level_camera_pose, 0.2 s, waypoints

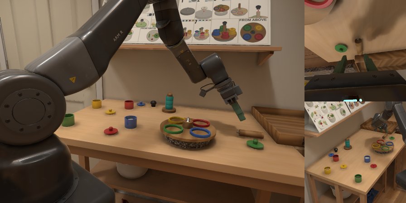R 352 217 660, 52 83 -21, 36 1 93, 49. Base. Camera 1168, 1 25 97, 100 -3 0
R588554415552583479536501593049 B500500500

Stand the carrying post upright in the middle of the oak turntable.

R594558416564574479531500595049
